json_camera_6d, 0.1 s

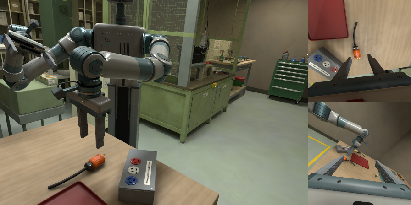R -437 -156 712, 62 57 -54, -54 -19 -82, 128. L -203 117 629, -12 86 50, -82 -37 44, 64. Camera 451, 8 -94 -33
{"right": {"position": [-0.437, -0.156, 0.712], "rotation": [0.576, -0.796, -0.188, -0.536, -0.194, -0.822], "gripper": 0.128}, "left": {"position": [-0.203, 0.117, 0.629], "rotation": [-0.562, 0.355, -0.747, -0.818, -0.372, 0.438], "gripper": 0.064}}

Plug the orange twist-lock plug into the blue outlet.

{"right": {"position": [-0.437, -0.156, 0.712], "rotation": [0.576, -0.796, -0.186, -0.535, -0.195, -0.822], "gripper": 0.128}, "left": {"position": [-0.209, 0.144, 0.628], "rotation": [-0.542, 0.431, -0.722, -0.840, -0.251, 0.481], "gripper": 0.064}}
